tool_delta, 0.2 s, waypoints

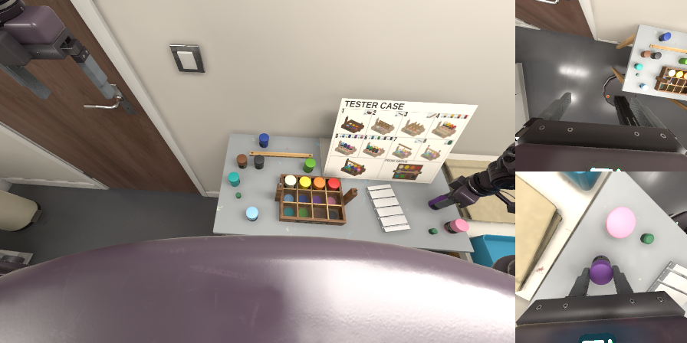R 655 680 241, 0 100 0, -79 0 -61, 41. L -333 256 302, 0 100 0, 100 0 0, 110. Base. Head 0 62. Camera 729, 0 88 47, 100 0 0

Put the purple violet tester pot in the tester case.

R501500500500499500462 L500500500500500500500 B500500500 E505496
